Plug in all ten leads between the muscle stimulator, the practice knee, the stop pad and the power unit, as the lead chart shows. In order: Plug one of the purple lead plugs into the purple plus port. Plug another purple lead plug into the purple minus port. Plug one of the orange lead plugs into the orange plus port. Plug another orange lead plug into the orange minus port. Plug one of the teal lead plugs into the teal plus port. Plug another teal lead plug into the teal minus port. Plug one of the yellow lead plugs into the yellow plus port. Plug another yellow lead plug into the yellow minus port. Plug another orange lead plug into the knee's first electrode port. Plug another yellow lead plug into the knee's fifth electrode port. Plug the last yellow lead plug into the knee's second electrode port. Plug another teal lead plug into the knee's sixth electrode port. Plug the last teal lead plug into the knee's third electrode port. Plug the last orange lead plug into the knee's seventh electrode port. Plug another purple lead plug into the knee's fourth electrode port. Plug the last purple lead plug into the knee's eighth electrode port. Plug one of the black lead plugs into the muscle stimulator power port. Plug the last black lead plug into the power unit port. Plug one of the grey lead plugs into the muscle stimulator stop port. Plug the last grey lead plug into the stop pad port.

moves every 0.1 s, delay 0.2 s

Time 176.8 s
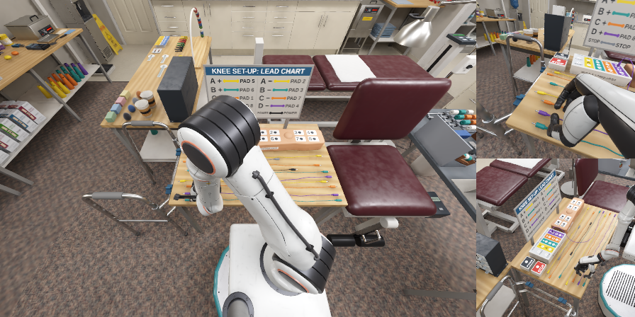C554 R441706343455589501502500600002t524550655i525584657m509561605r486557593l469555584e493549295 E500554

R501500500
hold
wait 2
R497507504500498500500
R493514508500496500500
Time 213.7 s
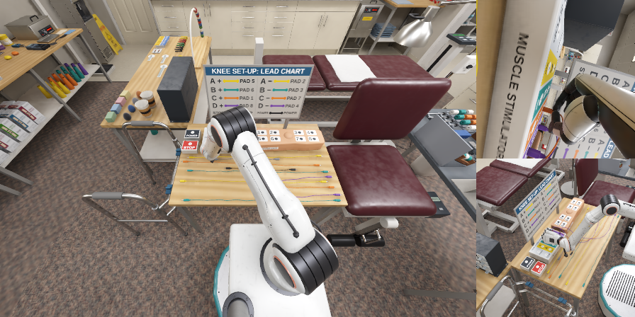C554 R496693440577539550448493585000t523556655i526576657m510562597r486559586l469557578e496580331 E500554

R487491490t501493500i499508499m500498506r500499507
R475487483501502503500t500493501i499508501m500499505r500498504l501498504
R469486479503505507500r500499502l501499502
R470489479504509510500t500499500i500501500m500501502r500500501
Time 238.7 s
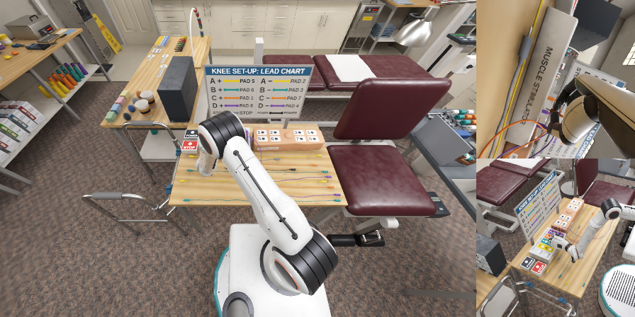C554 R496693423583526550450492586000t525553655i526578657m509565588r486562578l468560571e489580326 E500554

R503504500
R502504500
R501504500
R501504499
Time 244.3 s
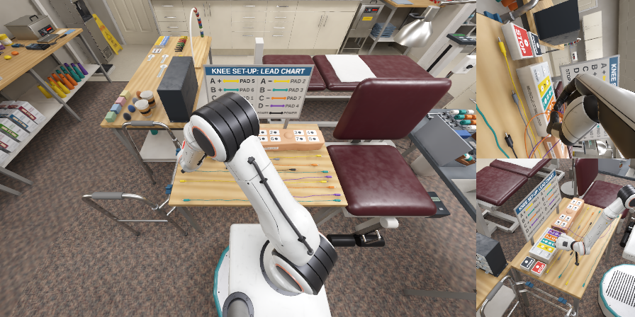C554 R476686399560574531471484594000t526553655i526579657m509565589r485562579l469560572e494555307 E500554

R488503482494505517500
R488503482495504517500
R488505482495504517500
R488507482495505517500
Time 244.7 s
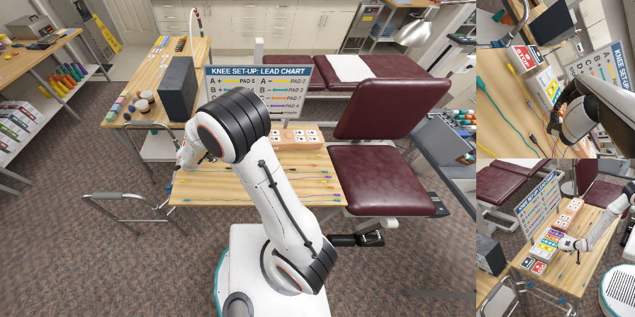C554 R468688390538590520483486598000t526553655i526579657m509565589r485562579l469560572e497550302 E500554

R488509483495505517500
R489511484495504517500
R491513486495504517500
R492514487495504516500
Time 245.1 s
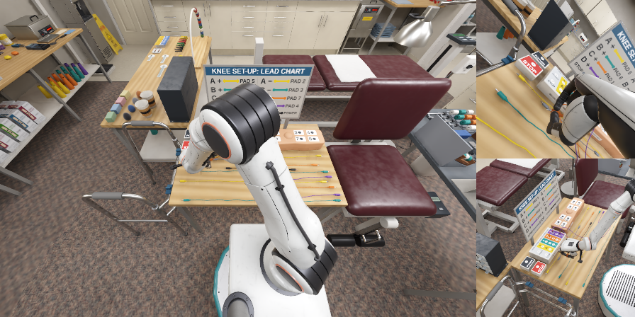C554 R461692382516598511493490599000t526553655i526579657m509565589r485562579l469560572e500547300 E500554

R493515489496504515500
R495514492497504513500
R498515493497503511500
R498514495497502510500
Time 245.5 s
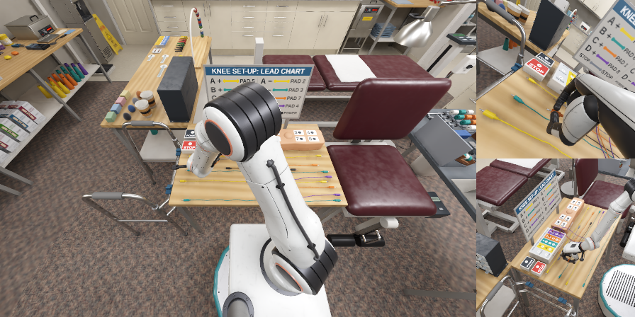C554 R456699376493600505501495600000t526553655i526579657m509565589r485562579l469560572e501547301 E500554

R499515495497502509500t502520489
R500517496498502508500
R500519497499502506500
R499520498499501504500
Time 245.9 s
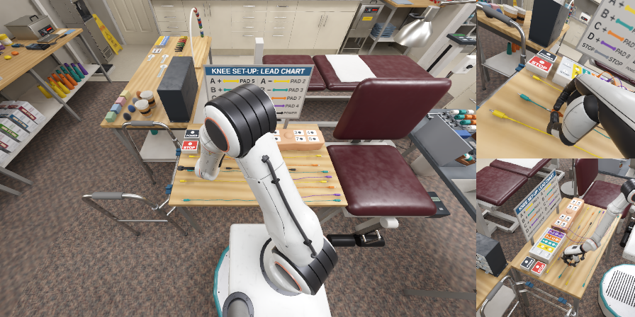C554 R454706374480598501505500600000t526553655i526579657m509565589r485562579l469560572e500550305 E500554

R499518499t501517491i503484491
R501514499t501516491i503485491
R501508499
Rt500512494i502489494m500500499r500500499l500500499
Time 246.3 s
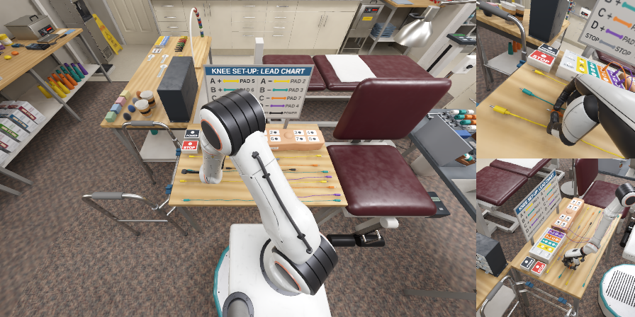C554 R453715373475597499506502600000t526553655i526579657m509565589r485562579l469560572e497556311 E500554

Rt500509495i502492495
hold
Rl501500500
Ri501492496m500500501l501500501
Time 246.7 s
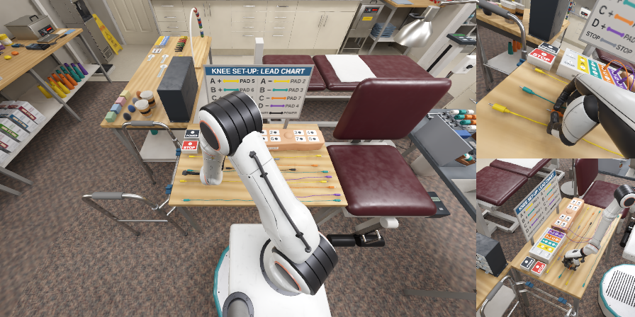C554 R453716373475597500506502600000t526553655i526579657m509565588r485561579l468560571e496558312 E500554

Rt500504498i500496498
Rt500499500i500500501m500500499l499500500
Ri500501500m500500499l500500499
Rt500498500i500502500
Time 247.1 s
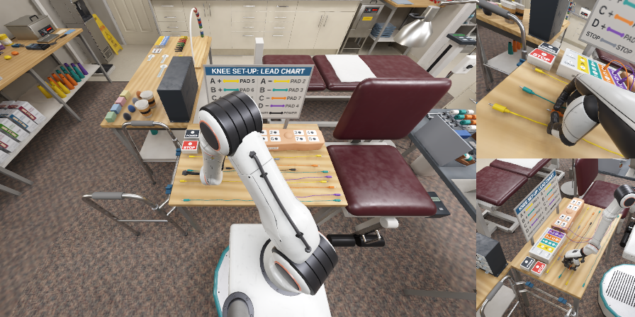C554 R453716373475597500506502600000t526553655i526579657m509565589r485561579l468560572e496558312 E500554

Rt500498500i500503499l501500500
Rt500496500i500504500
Rt500496500i500505500m500498507r500500504l501498505
Rt499497500i499504500m500499508r500498505l502496506
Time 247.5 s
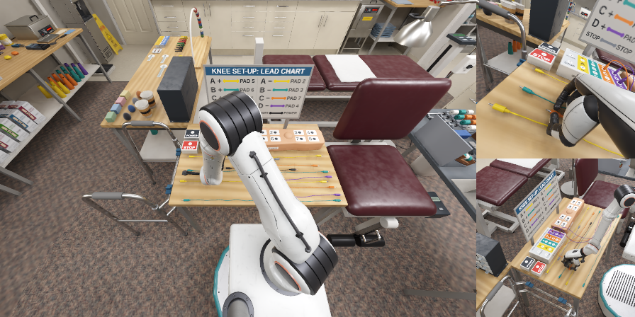C554 R453716373475597500506502600001t526551655i526581657m509565587r485561578l468560571e496558312 E500554

Rm500497511r500497510l501498506
Rm500499510r500498505l502497505
R501495500m500498506r501497506l501499507
R501487500m500499504r500498505
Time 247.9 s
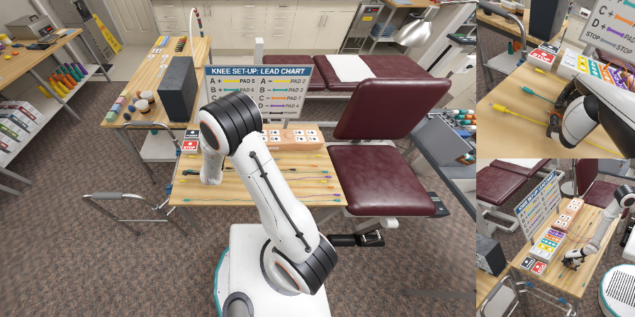C554 R453716373475597500506502600005t525547655i525586657m509562598r486559586l469556577e496558312 E500554

R501482499m500500503
R501482499r500500503l501500502
R501488499r500501502l501500501
Rm499501501
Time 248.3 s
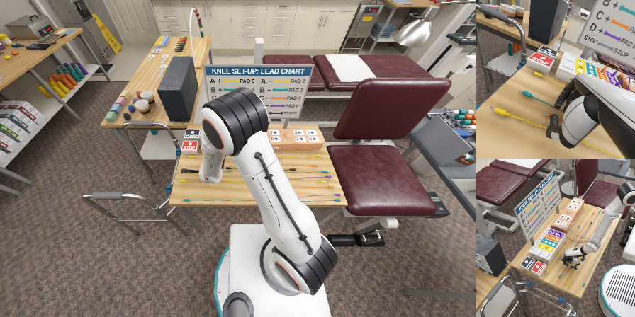C554 R453711373475597500507502600005t525547655i525586657m509561604r486556592l469555584e498554310 E500554

R501499499
hold
Ri500499500
R501494499500500502500t500502499i500498499
R502487499501500503500t500505498i501495498m500500498r500500498l500501498
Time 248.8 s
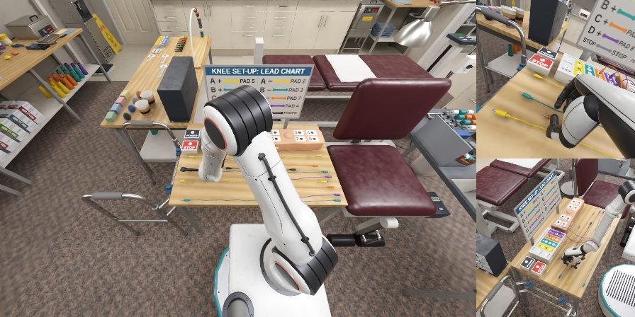C554 R453709373475597500506502600006t525547655i525587657m509561605r486557594l470555585e499552308 E500554

R505483499501499504500t500502499i500498499m500500501r500499500l500501500
R509485498501498506500t501504499i501495498m500500498r500500498l500501498
R514490497501498507500t500497501i500501501m500501502r500500501l500500501
R519496496500498507500t500501500i500498499m500501500r500501500l501500500
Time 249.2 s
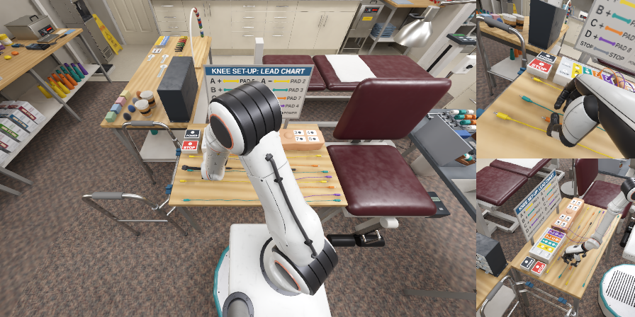C554 R454704373470596501505501600001t525550653i526584656m509561604r486557593l470556584e502549306 E500554

R519502496500498507500t499498501i499501501m500501502r500500502l501499501
R519508495501498508500
R513512495501498507500i500501501
R507514497500498506500m500500501
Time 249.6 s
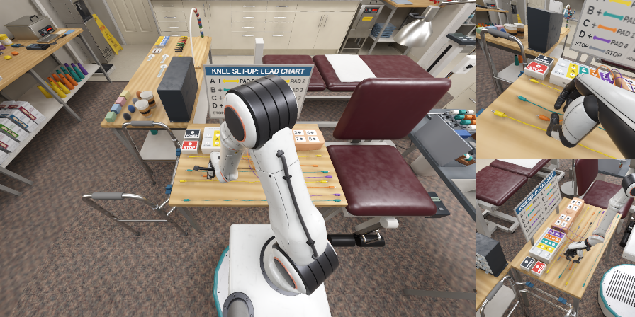C554 R461703372461592500502500600001t525550654i525584656m509562604r486557593l470556584e508548308 E500554

R502511499
hold
R501500500
hold
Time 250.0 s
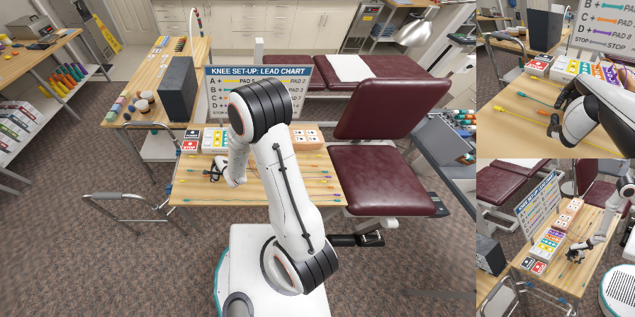C554 R463708370455589500500500600003t524549654i526584657m509562605r486557594l470555584e509552315 E500554

hold
hold
R492505501
R483511503
R480516503
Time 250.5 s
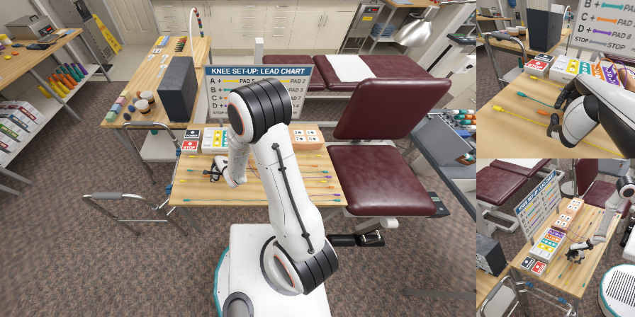C554 R462708371455589500500500600003t524549654i526584657m509562605r486557594l470555584e509553315 E500554

R482517502
R490515501
R497512500
R501506500
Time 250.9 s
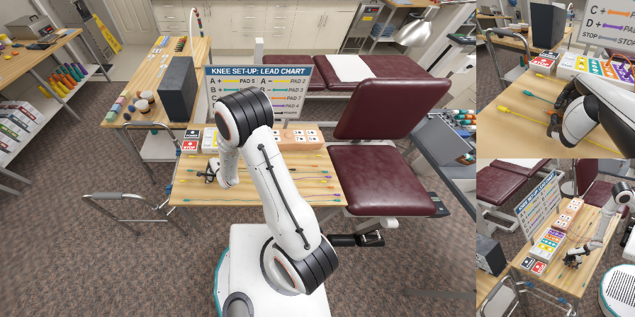C554 R455715372455589499500501600003t524549654i526584657m509562605r486557594l470555584e502559318 E500554

hold
hold
Rt499501501i499498500
Rt499504501i500496501
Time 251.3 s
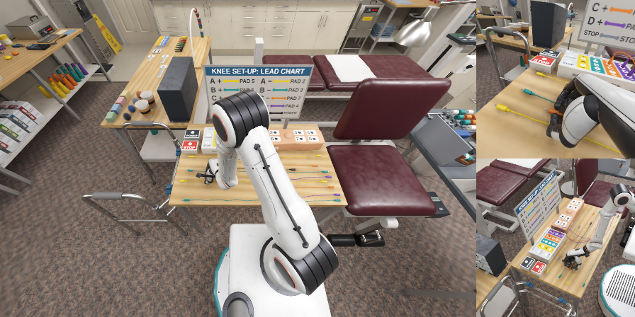C554 R454717373455589500500500600002t525549654i526584656m509562605r486557594l470555584e500562320 E500554

hold
Ri500496501
Rt499499500i500499500
Rt499501499i500497499m500500499r500500498l500500499
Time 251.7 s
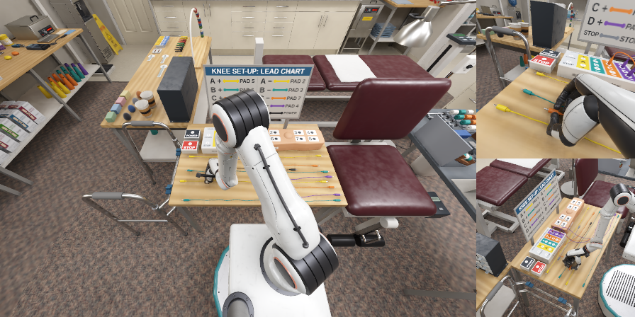C554 R454717373455589500500500600000t525551654i526581657m509562605r486557594l470555584e500562320 E500554

Rt500503499i501496498m500499495r500500496l500500496
Rr500500496l501500496
Rm500500495r500500496l501501496
Rm500500495r500500496l501501496
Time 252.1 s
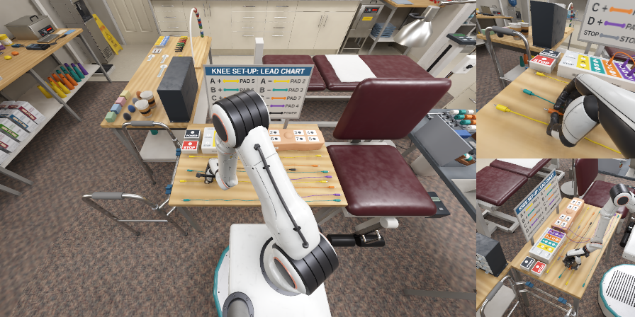C554 R454717373455589500500500600000t525551654i526579656m509561602r486557591l470555582e500562320 E500554

hold
R501501499t499504499i500496498m500500496r500501496l500501497
R501496499t500510496i501491495m500501497
R501489499t501517492i503485491m500501497r499501497l500501498
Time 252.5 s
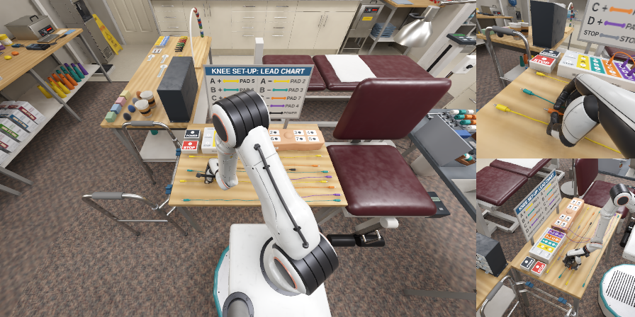C554 R454717373455589500500500600000t526552654i526579656m509561597r486557587l470556578e500562320 E500554

R501479500501500499500t502515494i503486493m500501497r499501497l500501497
R502472500501499496500t501510496i502490496m500501496r500501496l500501497
R502471502502498493500t501509496i501491496r500501497
R502473502503498491500t501511494i501489494m500501497r500502498l500501498
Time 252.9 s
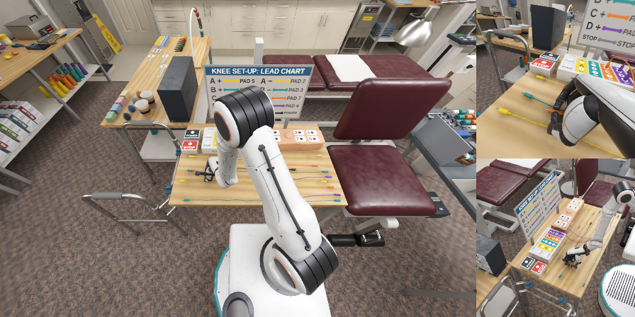C554 R454711373456590500500500600000t525553654i527579656m509562593r486558583l469558574e502558317 E500554

R502479502503498490500t502513493i502487493
R502482503502497490500t502515492i503486492m500501499r499502499
R502484503502497490500t502517491i503484491r499502499
R503485504503498490500t502519490i502482489
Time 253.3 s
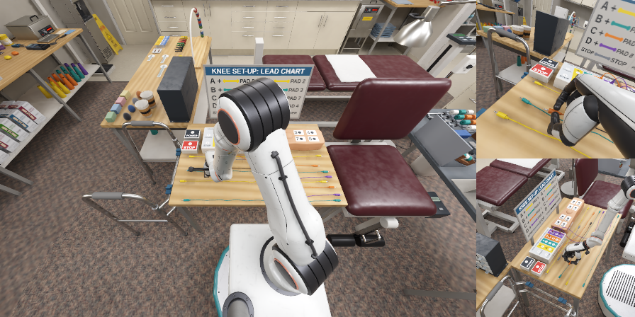C554 R456701374469595503497496600000t525553654i526578656m509564589r486560580l469559572e505549308 E500554

R503487504503498491500i502482489
R503488504502498491500i503481489
R504488505502498491500i501482490
R504487505503498491500
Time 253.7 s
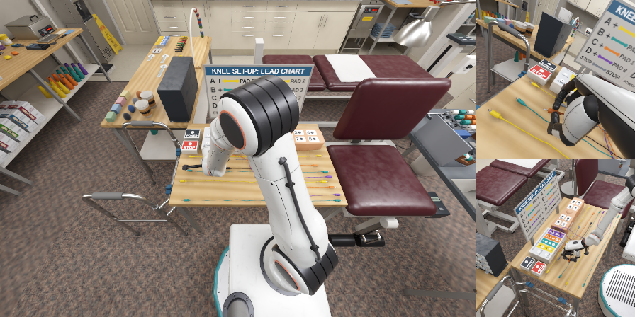C554 R457696376480598505493493599000t525553654i529579656m509564589r485561579l469559572e507545302 E500554

R505488505503498490500t503518491
R506488507503497489500t503515493i503486492m500500499r500501499
R507488510503497488500t503517492i503484491
R509487512503497487500t502513494i502487493l500501500
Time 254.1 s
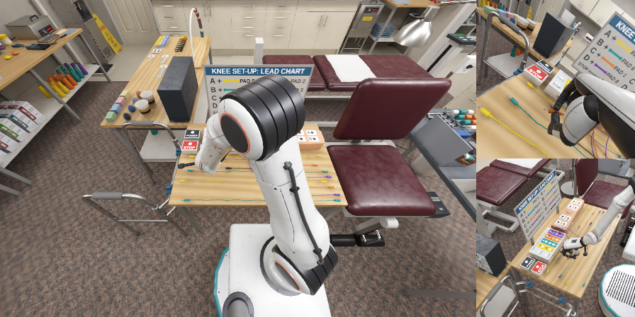C554 R460691379496599509488490599000t524553654i526578657m509564589r485561579l469559572e507543299 E500554

R510487514504497485500t502510495i502491495
R512488515505496484500t502512494i502489493
R512490516505496483500t503514493i503487492
R513491517505496483500t502512494i502488493
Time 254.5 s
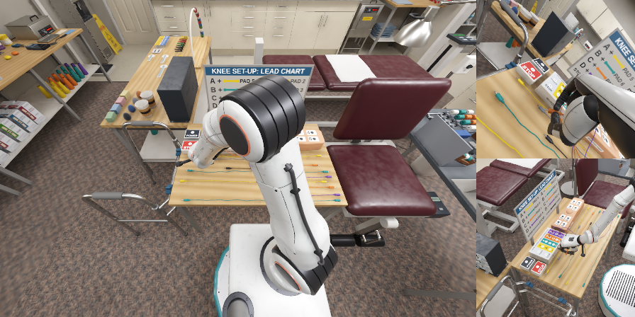C554 R464685385515598515481488598000t524553655i526578657m509564588r486562579l468560572e507542298 E500554

R513492517504496483500t502514493i503487492m500500501l501499500
R514493519505496482500t502516492i503485491
R514495519505496483500t503518491i504483490
R514496518505496483500t503520489i503481488
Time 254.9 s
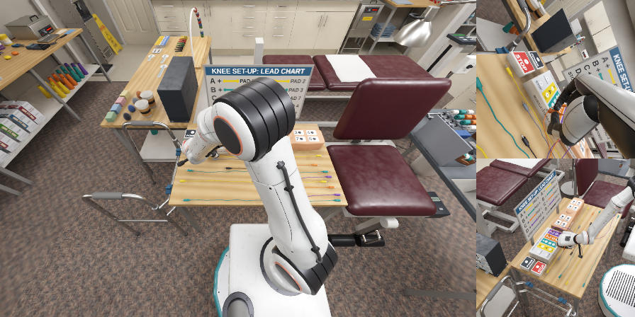C554 R471681394539589522472488595000t525553655i526578657m509564588r486562579l468560572e505544300 E500554

R515498519506496483500
R515499519506496483500
R515500519506496483500
R514500518506496483500
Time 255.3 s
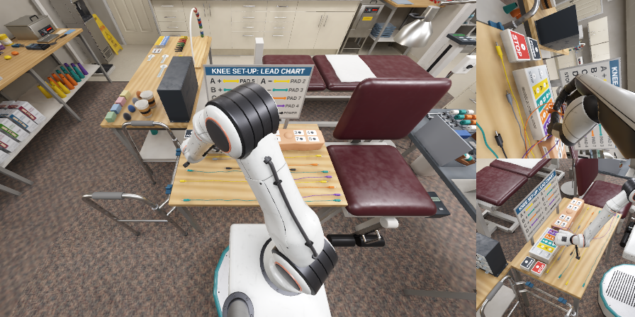C554 R478679403558575531463490592000t525553655i528578657m509564589r486562579l468559572e501549304 E500554

R515502518505496483500
R515502518505496483500
R516505519505496483500
R517508519505496484500
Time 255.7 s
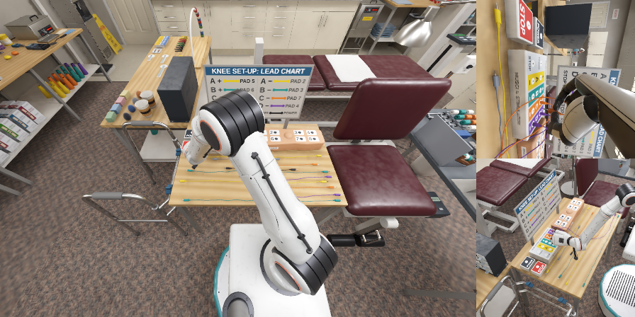C554 R485679412573556539456494590000t525553655i528578657m509564589r486562579l468559572e496556310 E500554

R518511519504496487500
R518514516503497492500
R515514511502498496500
R511511506
